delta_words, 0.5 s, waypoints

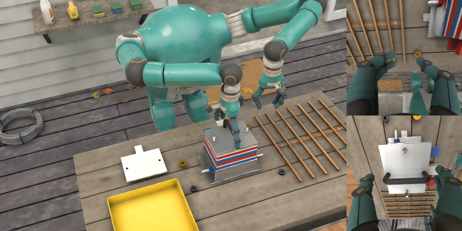R 137 961 964, 0 100 -1, -30 1 95, 126, tips 0 -75 146, 12 74 147, -12 74 146. L 304 991 1121, 2 100 -1, -98 2 -20, 45, tips 0 35 146, 12 -27 147, -12 -27 147. Base. Camera 1146, -3 68 74, 100 5 0

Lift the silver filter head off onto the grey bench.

R right 11 down 11 away 6 tipaway 0t500500500i500500500m500500500 L left 2 up 1 away 12 tipaway 1 ccw 6 close 24t500487498i500507498m500507498 B500500500
